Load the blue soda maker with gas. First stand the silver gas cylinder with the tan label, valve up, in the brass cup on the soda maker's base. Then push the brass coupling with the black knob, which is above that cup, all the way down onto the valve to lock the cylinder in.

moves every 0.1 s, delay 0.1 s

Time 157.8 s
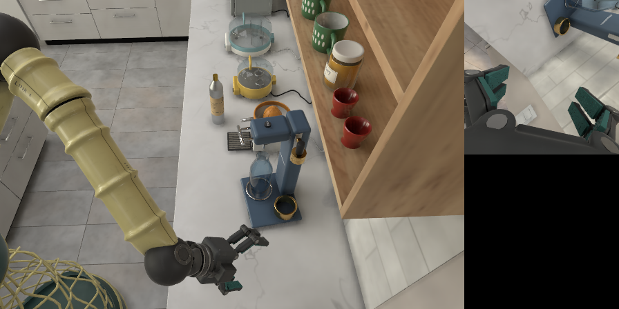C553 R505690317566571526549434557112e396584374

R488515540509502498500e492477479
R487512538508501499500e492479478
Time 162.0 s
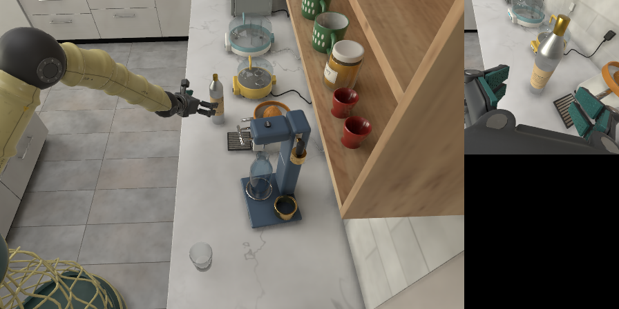C553 R468726482546561565582500443112e403596380

hold
hold
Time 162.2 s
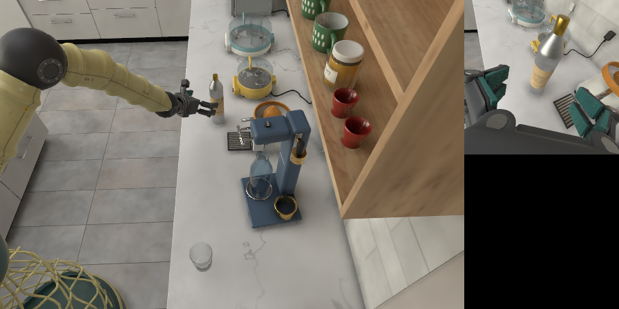C553 R468726482546561565582500443112e403596380

R504504506
R508510513500500500496
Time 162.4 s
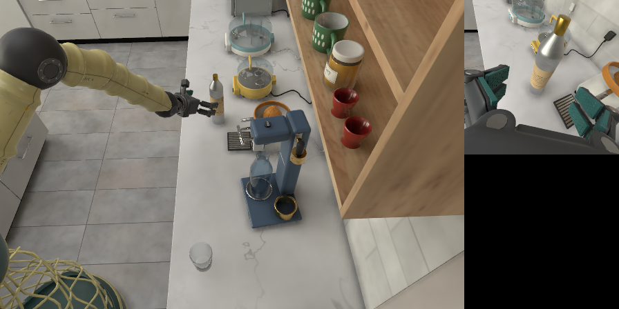C553 R468726482545561565582500443112e403596380

R513517522
R517519527500500500481
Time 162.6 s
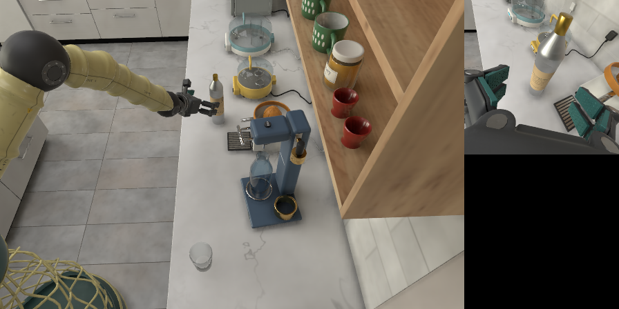C553 R470728485545561565582500443112e404599382

R518517527
R517512525500500500484
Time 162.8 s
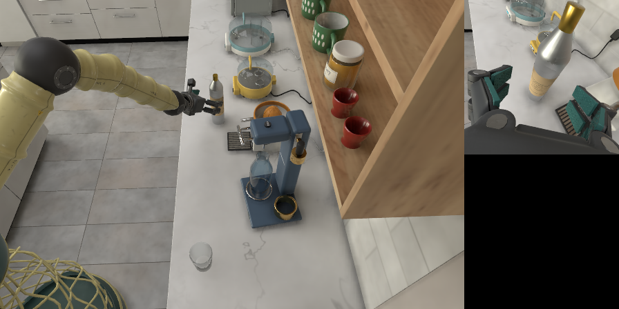C553 R474732491545561565582500443098e406606386

R513506520
R509502515
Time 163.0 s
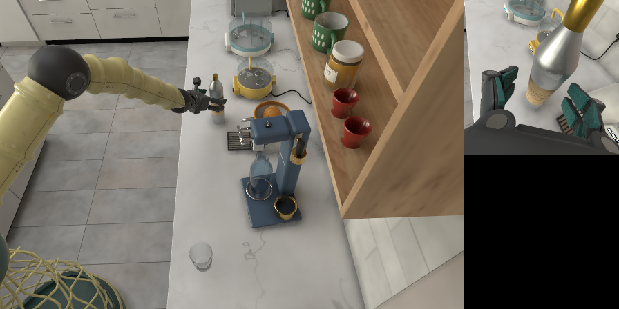C553 R478735496545561565582500443083e407612389

R505500508
hold
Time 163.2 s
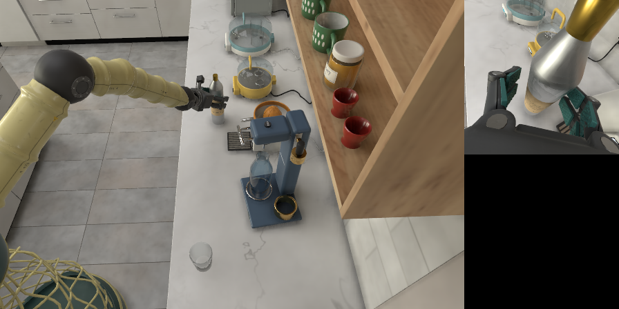C553 R480736500545561565582500443082e408615390

hold
R499499500500501500460
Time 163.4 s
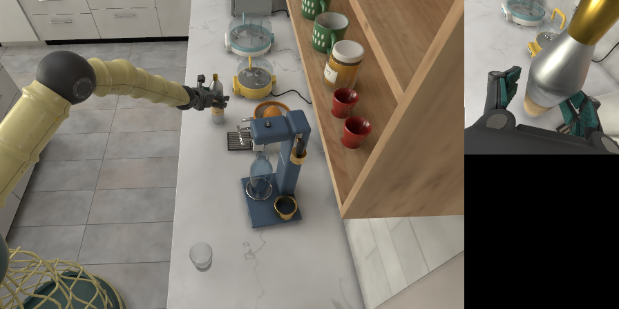C553 R480736500545561565582500443082e408616390

R499499500500501500460
R500499500500500500460
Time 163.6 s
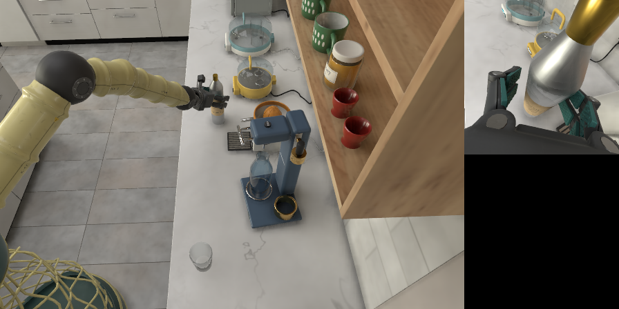C553 R480736500545561565582500442078e407616391

R500500500500499500460
R500498500500500500490
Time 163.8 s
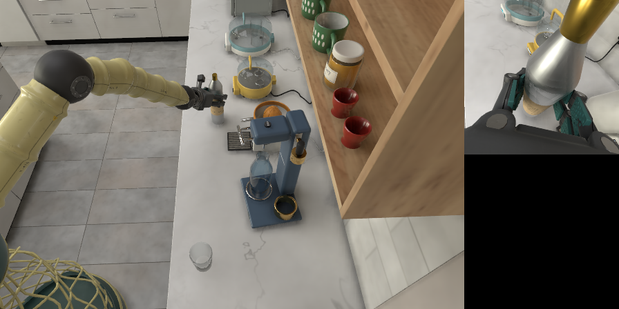C553 R480736500546561565582500442055e407616391

R500490500500500500490
R499478501500500499490
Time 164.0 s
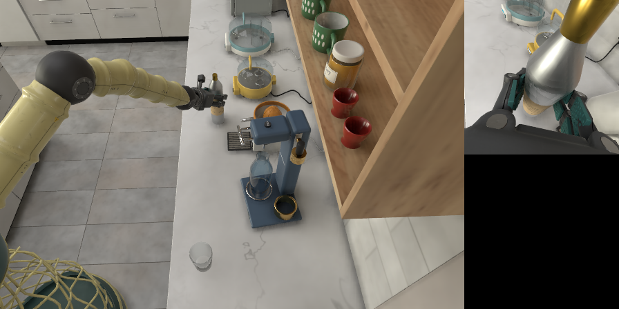C553 R481736500545561565582501442055e408616391

R499461500
R498450498
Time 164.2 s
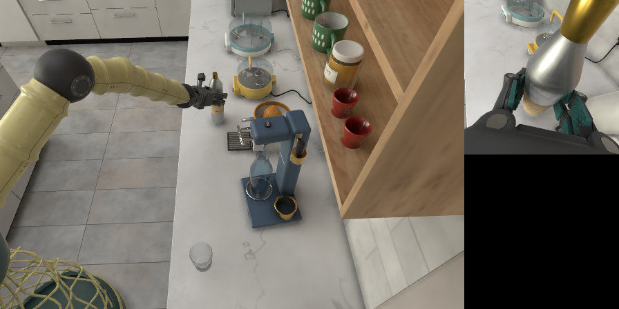C553 R481733500545561565582500443055e407613390

R499449498
R499455499
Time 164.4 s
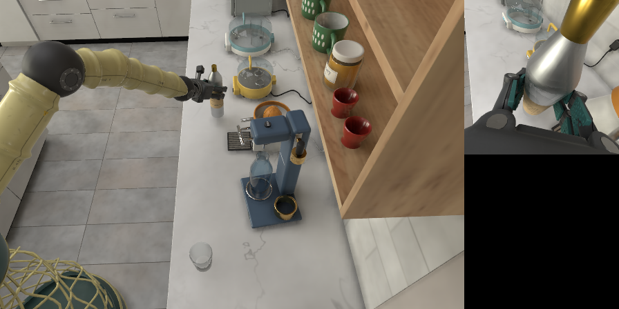C553 R480723500546561565582500442055e404607388

R500465500
R500475500
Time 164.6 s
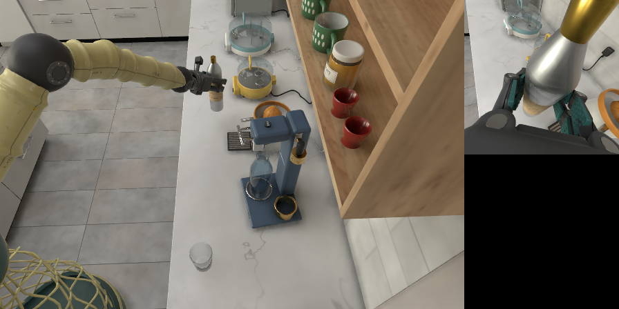C553 R480714500546561565582500442055e402601386

R499486500
hold
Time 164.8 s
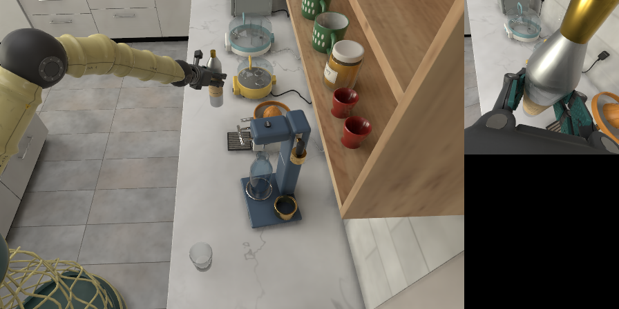C553 R481708500546561565582500442055e400599384

hold
hold
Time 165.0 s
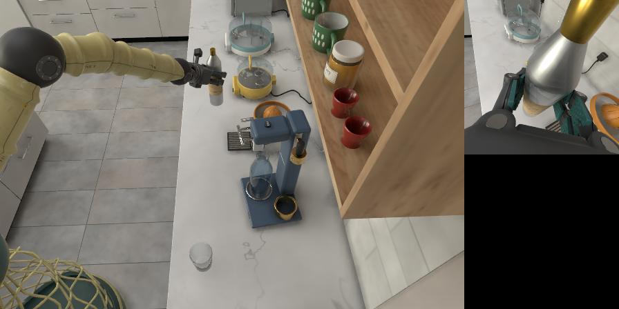C553 R480707500546561565582500442055e400598384

hold
hold
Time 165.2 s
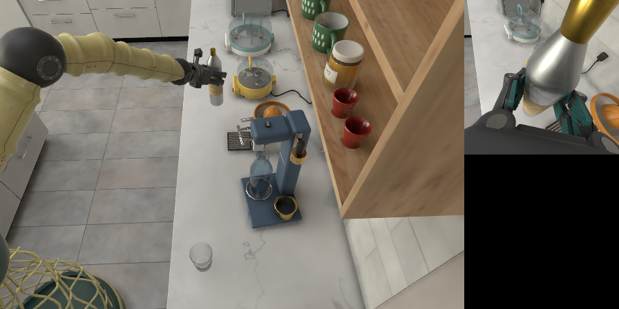C553 R481708500546561565582500442055e400598384

R499496499
R498495498
R498496498
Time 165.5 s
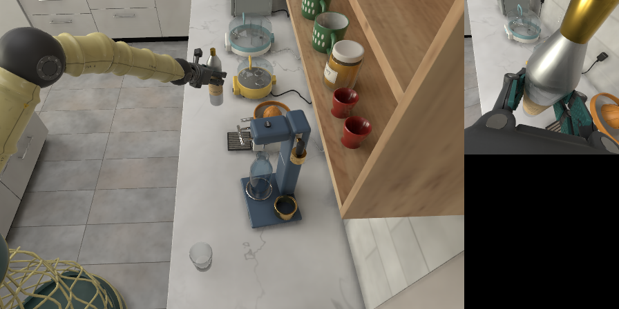C553 R481707500546561565582500442055e400598384

hold
hold
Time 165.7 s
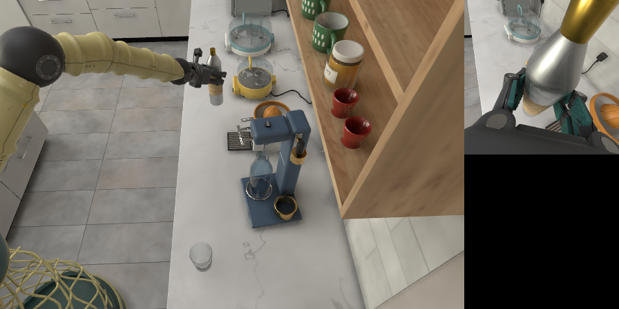C553 R480707500546561565582500442055e400598384

hold
R498496488
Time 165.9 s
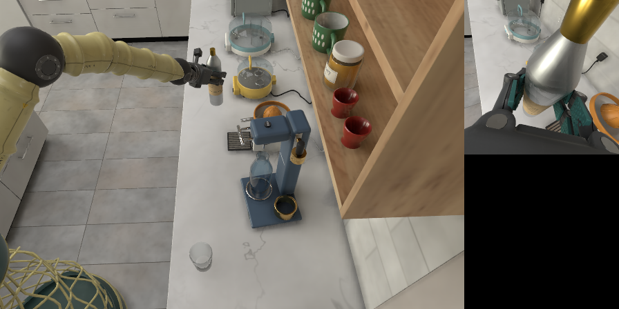C553 R480707500546561565582500442055e400598384

R498494474
R499492460501501500500
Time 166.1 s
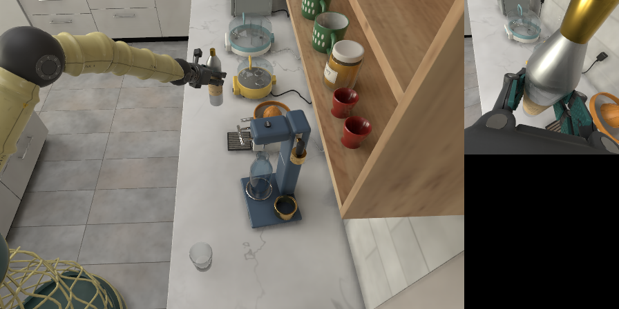C553 R480707499546561565582500442055e400597383

R499493452
R499494449
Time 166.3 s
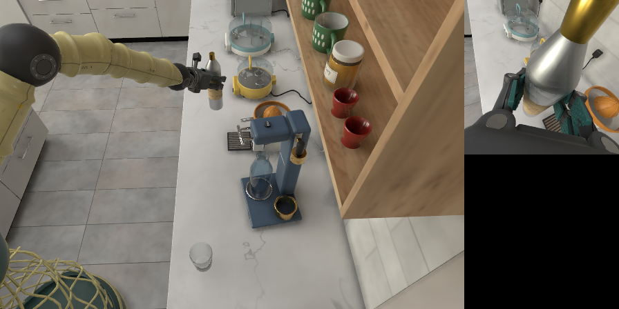C553 R480706490546560565581500442055e402592377

R499494448500501500500
R500494447
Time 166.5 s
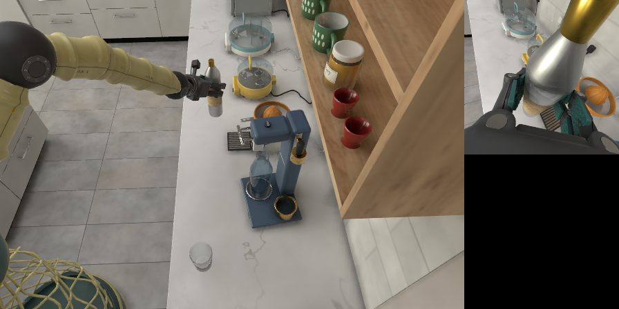C553 R480705479546560565581500442055e404586370

R500494446500501500500
R501494446500501500500
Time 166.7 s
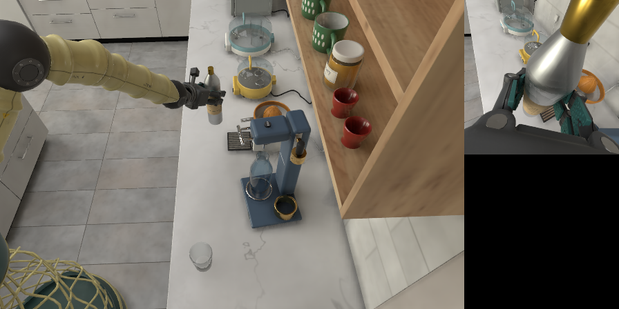C553 R480704468547560565581500441055e407581362

R501495446500501500500
R501495447
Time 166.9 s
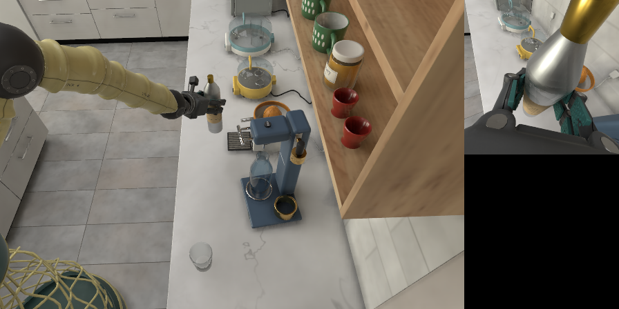C553 R480703456548560564580500440055e409577353

R501494447501501500500
R502495446501502500500
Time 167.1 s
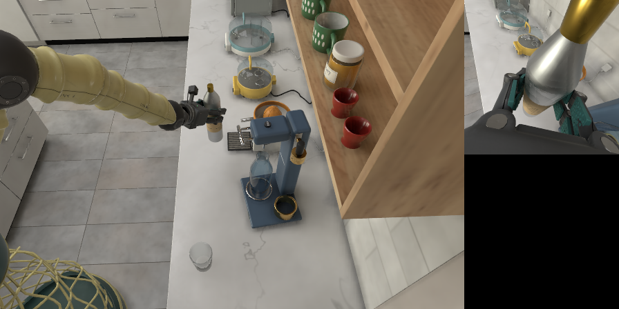C553 R481702445548560564580500440055e411574344

R503495446
R504496447500501499500e510492454
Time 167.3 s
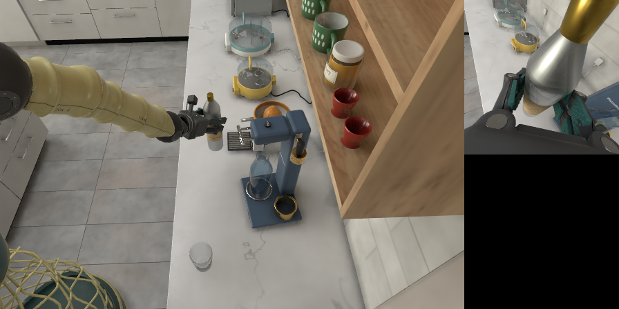C553 R481702433549559564579501439055e413571334

R504496447500502499500e509493454
R505497446500502500500e508495453
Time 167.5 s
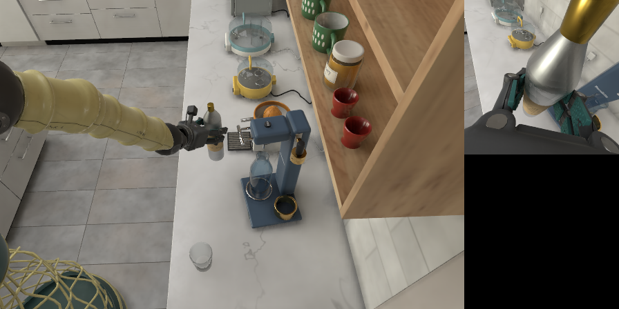C553 R482701422550559564579500438055e416569324

R506496447500502500500e507496452
R507497448501502500500e507499451
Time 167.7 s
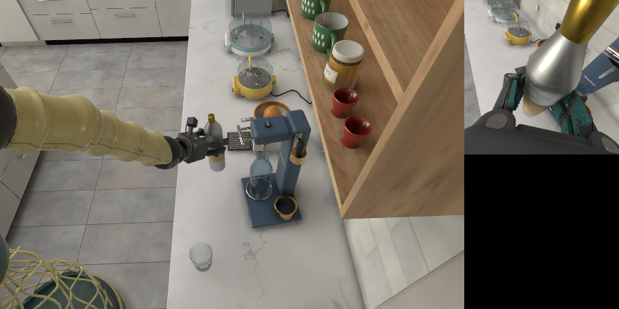C553 R483700410551559563578500437055e417568314

R509498448501502500500e506501451
R512499448501502499500e506504450
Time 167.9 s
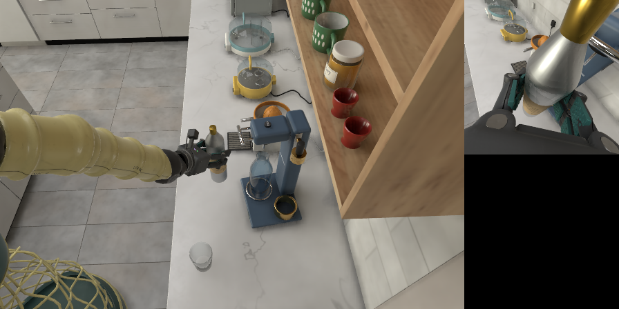C553 R485700399552558563577500436055e419567304

R516500449501503499500e506507452
R523504454501504499500e510512458
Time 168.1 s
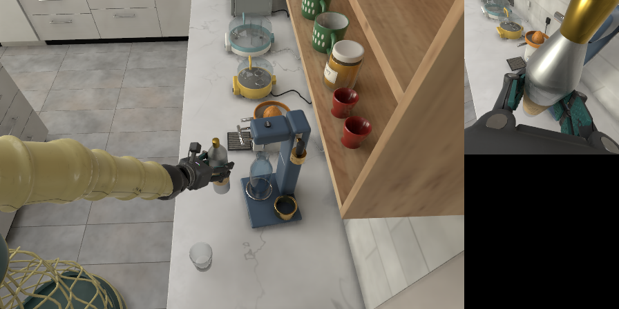C553 R488700388553557562576500435055e420568292

R530507463501504499500e513516467
R537511483501504499500e518519487
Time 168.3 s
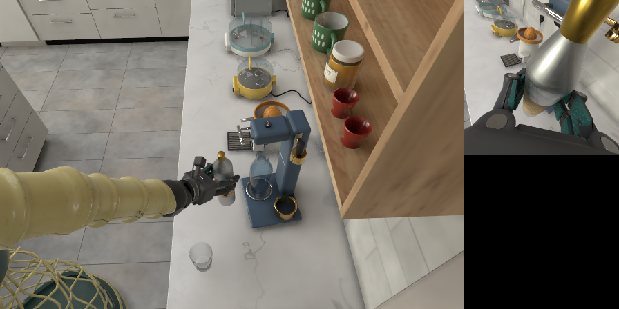C553 R492701377555557561574501433055e422571283

R537512501501504499500e520519507
R528509511500503499500e516514517
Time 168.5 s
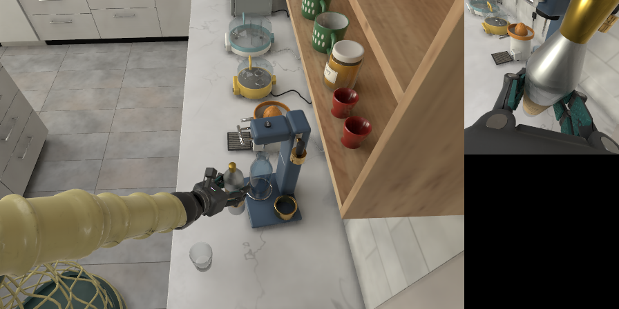C553 R500704372557556560572501431055e426575279

R516505512500502499500
R505500508
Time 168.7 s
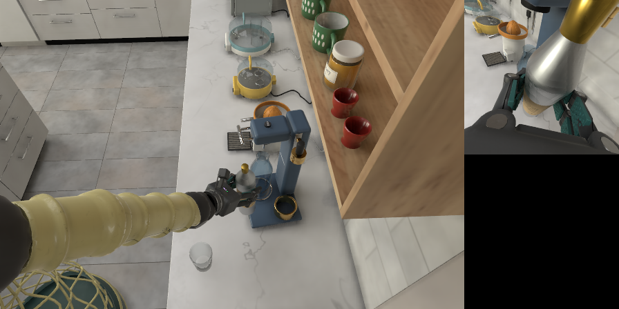C553 R508707375558556559571501429055e430578282

R500497503
hold
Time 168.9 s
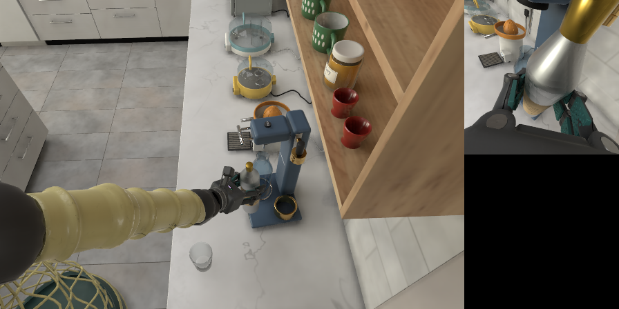C553 R510708376559555559570500429055e432580284

hold
hold
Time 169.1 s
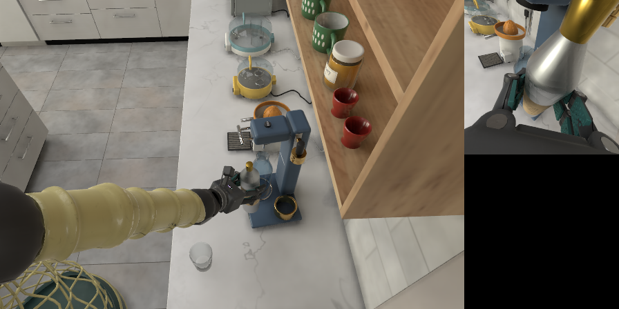C553 R510708376559555559570500429055e432580284

hold
hold
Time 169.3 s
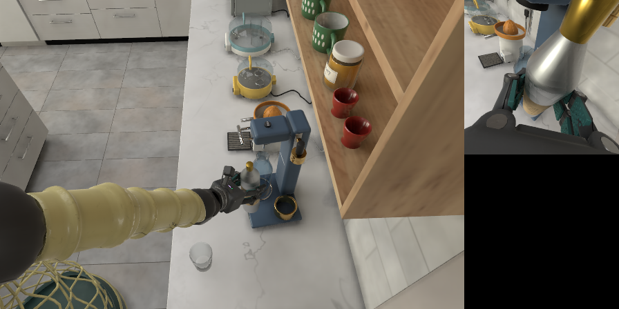C553 R510708377559555559570500429055e432580285

R497497501
hold
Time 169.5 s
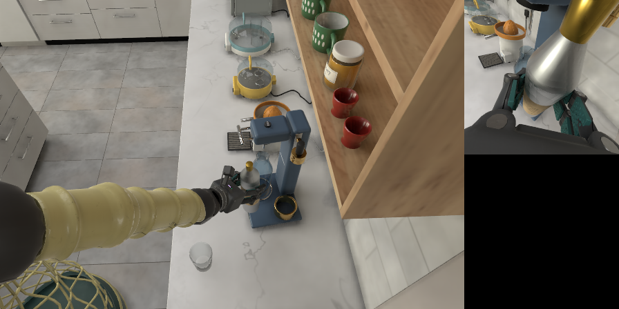C553 R510708377559555559570500429055e432580285

hold
hold
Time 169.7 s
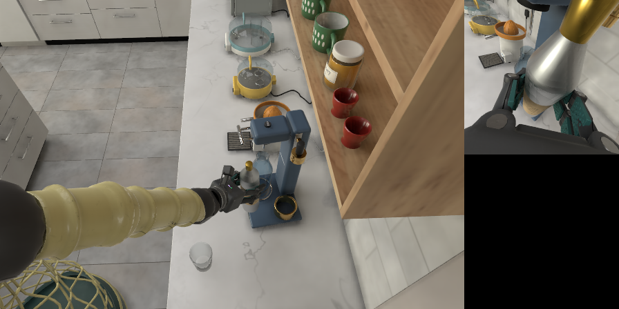C553 R510708377559555559570500429055e432579285

R509501502501500499500
R522506505502500498500
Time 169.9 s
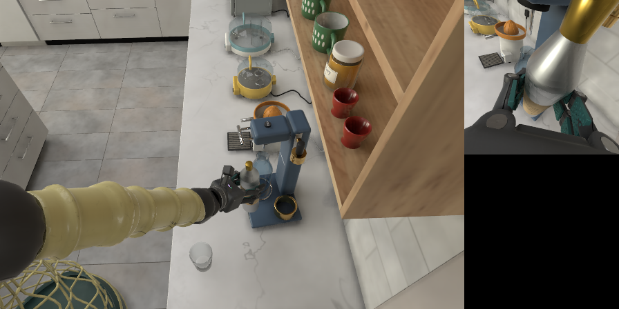C553 R510708377559555559570500429055e432579285

R535511506502500497500
R542513507503500497500
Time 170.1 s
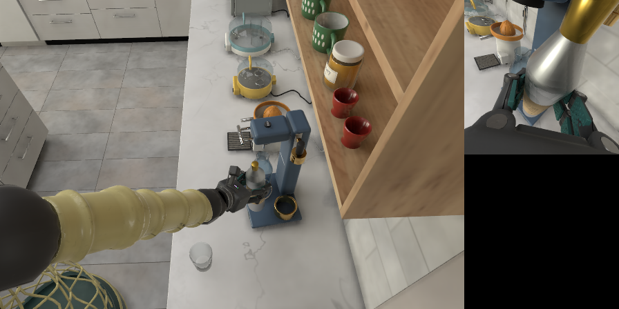C553 R516710379560553559570500429055e435583285

R541512506503500497500
R538510506502501497500
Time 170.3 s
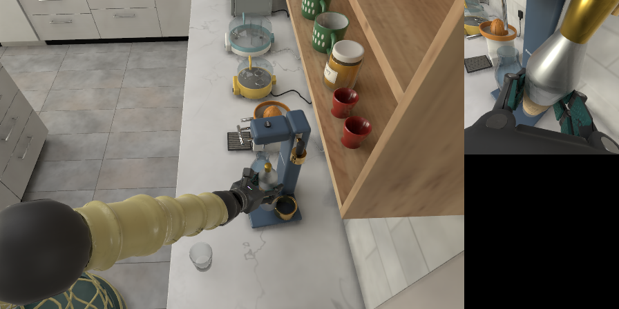C553 R526714380561551561570500429055e441590284

R530506506
R521503505
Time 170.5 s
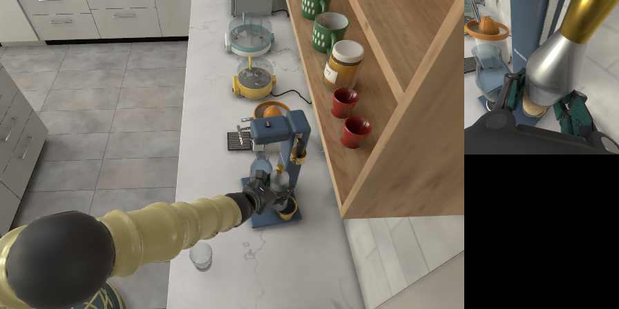C553 R535717381562550561570500428055e446597285

R512504504500500501500
R507507504498500502500
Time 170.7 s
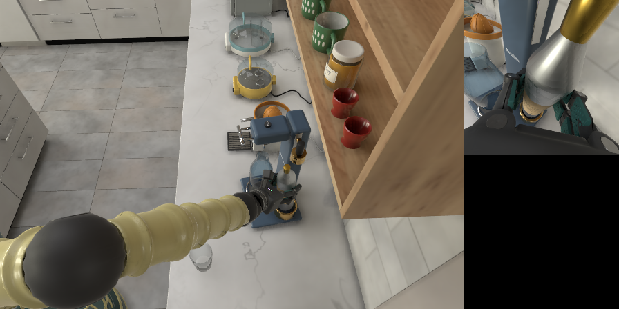C553 R539719382562550560570500428055e448601285

R505510504497500503500
R504512506496500503500
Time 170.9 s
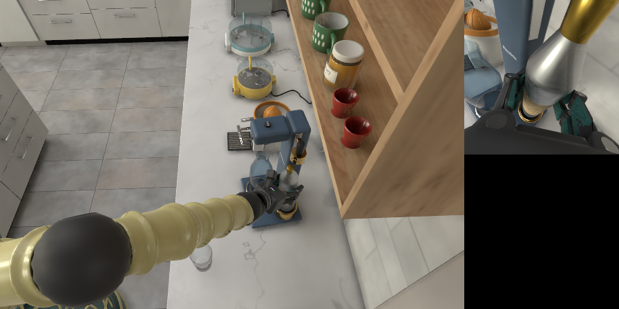C553 R541721383561553559570500428055e449603287

R503513506496500504500
R503513505496500504500
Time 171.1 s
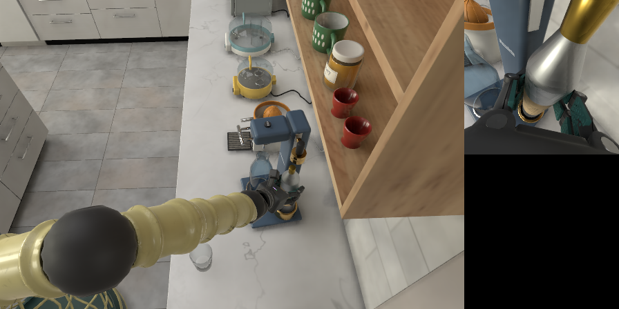C553 R542725385559556558570500429055e450604290

R501513503497500503500
R500511501
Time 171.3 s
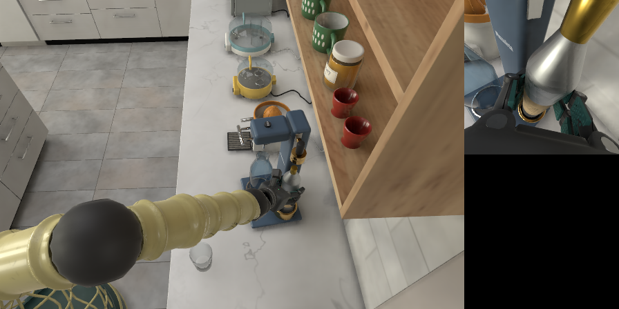C553 R543729386557560556570500429055e451606293

R498505500
hold
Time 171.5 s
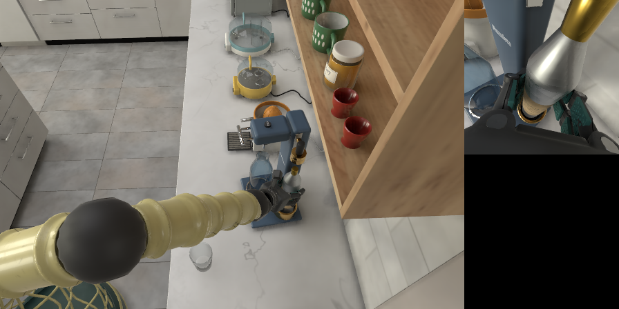C553 R543730386557560556570500428055e452608294

hold
hold
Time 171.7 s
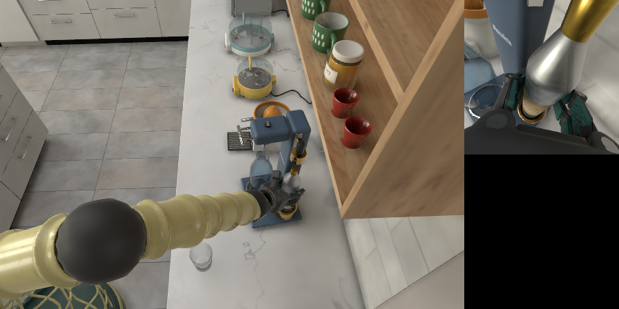C553 R543730386557560556570500428055e453608294

R497502498
R496503497499500501511
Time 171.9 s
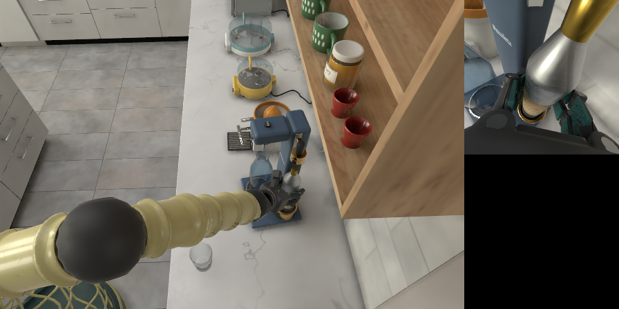C553 R543730386557560556570500428055e452608295

hold
hold
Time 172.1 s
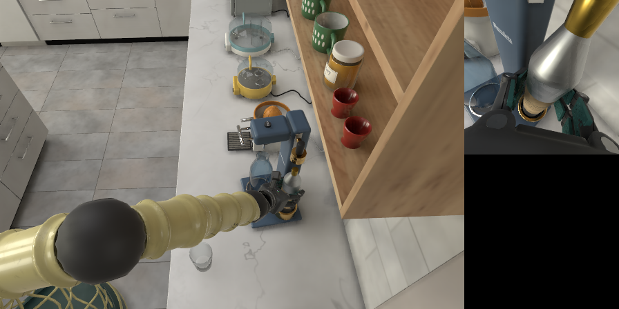C553 R542731385557560556570500428067e452608294

hold
R497498498
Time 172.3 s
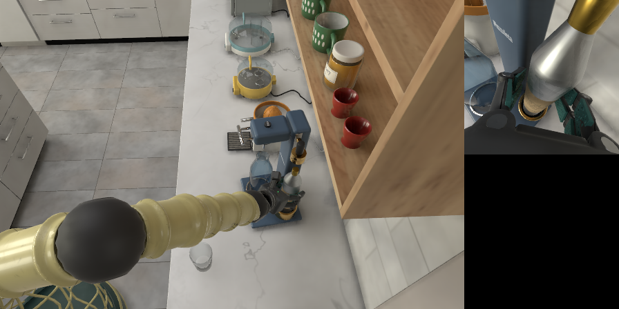C553 R542731385557561555570500428066e452608295

R491493492
R484485485500501500500
